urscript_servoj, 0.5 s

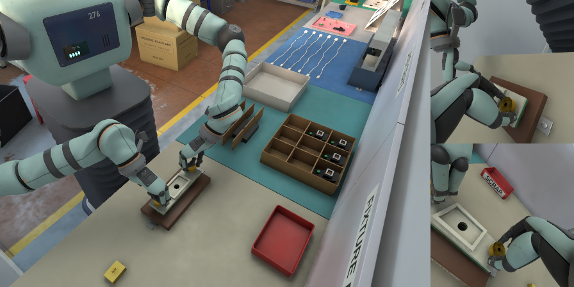R joints 39 36 -45 113 51 -99 87, 476 -111 69, -1 1 -100, 99 10 -1, 14, tips 12 21 105, 13 58 106, 5 37 62. L joints 69 37 -73 82 124 -67 -43, 459 27 68, 0 0 -100, 29 96 0, 14, tips 13 -21 104, 13 -59 106, 5 -36 62. Torso joints 275. Base. Camera 817 -309 657, -45 55 -71, 75 66 3
servoj([0.6831, 0.6361, -0.7940, 1.9646, 0.8943, -1.7321, 1.5118]) # right
rq_move(210) # right
set_thumb([0.012, 0.021, 0.105]) # right
set_index([0.013, 0.058, 0.106]) # right
set_middle([0.005, 0.037, 0.062]) # right
servoj([1.2118, 0.6520, -1.2757, 1.4329, 2.1726, -1.1642, -0.7431]) # left
rq_move(212) # left
set_thumb([0.013, -0.021, 0.104]) # left
set_index([0.013, -0.059, 0.106]) # left
set_middle([0.005, -0.036, 0.062]) # left
set_torso([0.275])
set_base([0.000, 0.000, 0.0000])

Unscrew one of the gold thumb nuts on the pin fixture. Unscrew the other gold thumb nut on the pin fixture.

servoj([0.7947, 0.8347, -0.8721, 1.8310, 1.3212, -1.1416, 0.3908]) # right
rq_move(255) # right
set_thumb([0.014, 0.038, 0.100]) # right
set_index([0.015, 0.042, 0.101]) # right
set_middle([0.005, 0.037, 0.057]) # right
servoj([1.2263, 0.7853, -1.4138, 1.7939, 1.2654, -0.8093, 0.5581]) # left
rq_move(255) # left
set_thumb([0.014, -0.037, 0.099]) # left
set_index([0.015, -0.042, 0.100]) # left
set_middle([0.005, -0.036, 0.057]) # left
set_base([0.000, 0.000, 0.0001])
